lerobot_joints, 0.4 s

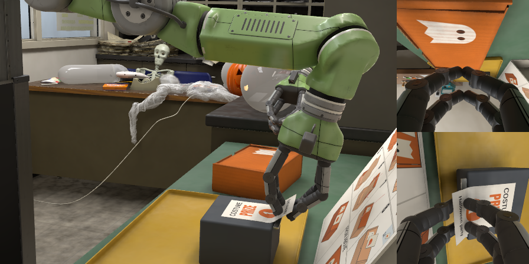R joints 6 60 6 20 44 -127 -139, 632 -258 98, -26 1 -97, -97 4 26, 5, tips 18 -12 147, 18 9 148, -18 9 148, -18 -9 148. L joints 15 39 33 12 100 -143 -148, 583 166 138, -24 -73 -64, 96 -28 -4, 0, tips 19 5 146, 18 -8 146, -18 -5 146, -18 8 146. Torso joints 709. Base. Camera 669 -995 369, -23 95 -22, 97 24 3
{"right_j1.pos": 5.9, "right_j2.pos": 60.0, "right_j3.pos": 6.5, "right_j4.pos": 20.1, "right_j5.pos": 43.9, "right_j6.pos": -126.7, "right_j7.pos": -138.9, "right_grip.pos": 4, "right_thumb_x.pos": 18.4, "right_thumb_y.pos": -12.4, "right_thumb_z.pos": 146.8, "right_index_x.pos": 18.4, "right_index_y.pos": 8.6, "right_index_z.pos": 147.8, "right_middle_x.pos": -18.4, "right_middle_y.pos": 9.4, "right_middle_z.pos": 147.6, "right_ring_x.pos": -18.4, "right_ring_y.pos": -9.5, "right_ring_z.pos": 147.6, "left_j1.pos": 15.2, "left_j2.pos": 39.4, "left_j3.pos": 32.6, "left_j4.pos": 12.4, "left_j5.pos": 99.8, "left_j6.pos": -143.3, "left_j7.pos": -147.8, "left_grip.pos": 0, "left_thumb_x.pos": 18.6, "left_thumb_y.pos": 5.1, "left_thumb_z.pos": 146.0, "left_index_x.pos": 18.4, "left_index_y.pos": -7.9, "left_index_z.pos": 146.2, "left_middle_x.pos": -18.4, "left_middle_y.pos": -4.7, "left_middle_z.pos": 146.2, "left_ring_x.pos": -18.4, "left_ring_y.pos": 8.2, "left_ring_z.pos": 145.8, "t1.pos": 709.1, "forward.pos": 0.0, "left.pos": 0.0, "turn_left.pos": 0.0}

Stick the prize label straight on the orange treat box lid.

{"right_j1.pos": 5.8, "right_j2.pos": 71.5, "right_j3.pos": -7.7, "right_j4.pos": 18.2, "right_j5.pos": 39.5, "right_j6.pos": -119.2, "right_j7.pos": -143.2, "right_grip.pos": 0, "right_thumb_x.pos": 18.4, "right_thumb_y.pos": -2.3, "right_thumb_z.pos": 142.0, "right_index_x.pos": 18.4, "right_index_y.pos": -10.7, "right_index_z.pos": 138.2, "right_middle_x.pos": -18.4, "right_middle_y.pos": -8.6, "right_middle_z.pos": 138.7, "right_ring_x.pos": -18.4, "right_ring_y.pos": 7.4, "right_ring_z.pos": 139.1, "left_j1.pos": 15.1, "left_j2.pos": 40.2, "left_j3.pos": 31.5, "left_j4.pos": 12.5, "left_j5.pos": 99.5, "left_j6.pos": -143.0, "left_j7.pos": -148.1, "left_grip.pos": 0, "left_thumb_x.pos": 18.6, "left_thumb_y.pos": 2.7, "left_thumb_z.pos": 144.4, "left_index_x.pos": 18.4, "left_index_y.pos": -4.2, "left_index_z.pos": 144.8, "left_middle_x.pos": -18.4, "left_middle_y.pos": -1.3, "left_middle_z.pos": 144.4, "left_ring_x.pos": -18.4, "left_ring_y.pos": 4.8, "left_ring_z.pos": 144.3, "t1.pos": 709.0, "forward.pos": 0.1, "left.pos": -0.1, "turn_left.pos": 0.0}
